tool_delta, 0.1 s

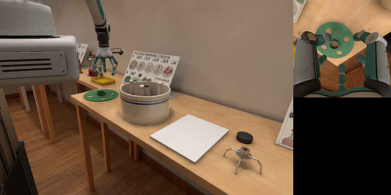R -246 239 1037, 1 100 -1, -78 1 -63, 94, tips 0 -55 147, 52 -17 147, 32 45 146, -32 44 146, -52 -17 147. Base. Camera 1269, 1 36 93, 100 -2 0

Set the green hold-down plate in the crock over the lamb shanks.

R460510533499499491500t500500500i500499500m500500500r500500500l500500500 B500500500
